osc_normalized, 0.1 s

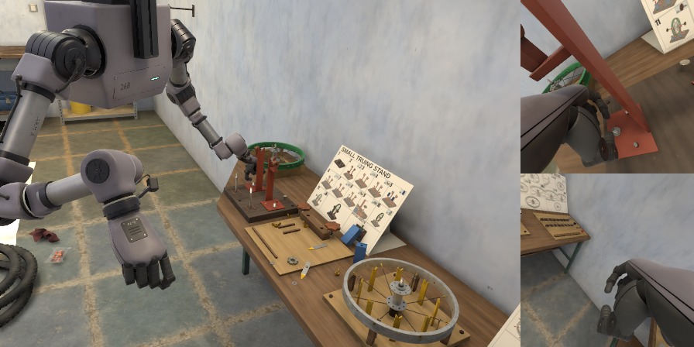R 440 -419 362, 0 0 -100, 93 -37 0, 10, tips 15 28 108, 22 64 110, 5 43 74, -11 40 66, -27 38 60. L 154 631 61, -1 -2 -100, -40 -92 2, 11, tips 16 -28 109, 23 -65 110, 5 -43 74, -11 -40 66, -27 -38 59. Base. Camera 843 -871 871, -36 83 -42, 90 43 6

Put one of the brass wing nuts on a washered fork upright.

[0.000, 0.000, 0.000, 0.000, 0.000, 0.000, 0.78, 0.000, 0.000, 0.000, 0.000, 0.000, 0.000, 0.000, 0.000, 0.000, 0.000, 0.000, 0.000, 0.000, 0.000, 0.000, -0.043, -0.006, 0.020, 0.000, 0.000, 0.028, 0.79, 0.000, -0.009, 0.000, 0.000, 0.000, 0.000, 0.000, 0.000, 0.000, 0.000, 0.000, 0.000, 0.000, 0.000, 0.000, 0.000, 0.000, 0.000]
